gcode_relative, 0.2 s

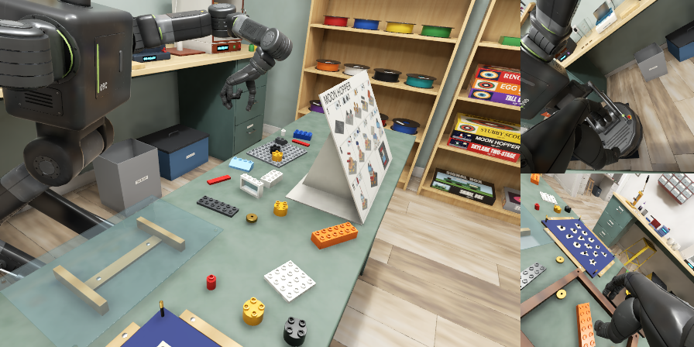R 100 -727 876, 0 0 -100, 97 -26 0, 46, tips 15 16 124, 24 77 125, 6 78 125, -10 41 66, -21 39 59. L 417 201 883, 0 0 -100, 99 -16 0, 46, tips 15 -16 124, 24 -77 125, 6 -77 125, -10 -40 66, -22 -40 59. Base. Camera 492 -760 1173, 1 87 -49, 100 3 8

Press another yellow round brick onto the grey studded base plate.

T1 G91 G1 X-33.0 Y-43.9 Z-0.6 A0.1 B-0.2 C-3.6 S45.9
T2 G91 G1 X0.0 Y0.0 Z0.0 A0.0 B0.0 C0.0 S46.5
